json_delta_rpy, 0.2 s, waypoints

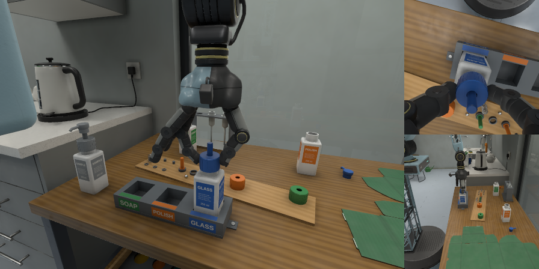R 494 -77 165, 0 0 -100, -18 98 0, 34, tips 0 -29 175, 30 108 169, 0 28 177, -30 109 169. Base. Camera 130 -193 339, 89 33 -32, 35 -94 0

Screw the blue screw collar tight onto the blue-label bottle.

{"arm": {"position": {"x": 0.0, "y": 0.3, "z": -0.8}, "rotation": {"roll": 0.0, "pitch": 0.0, "yaw": -28.0}, "grip": 0.13, "thumb": {"thumb_x": 0.0, "thumb_y": 16.0, "thumb_z": -5.7}, "index": {"index_x": 0.0, "index_y": -8.0, "index_z": 5.0}, "middle": {"middle_x": 0.0, "middle_y": -23.9, "middle_z": -8.5}, "ring": {"ring_x": 0.0, "ring_y": -7.0, "ring_z": 4.0}}, "base": {"forward": 0.2, "left": 0.0, "turn_left": 0.0}}
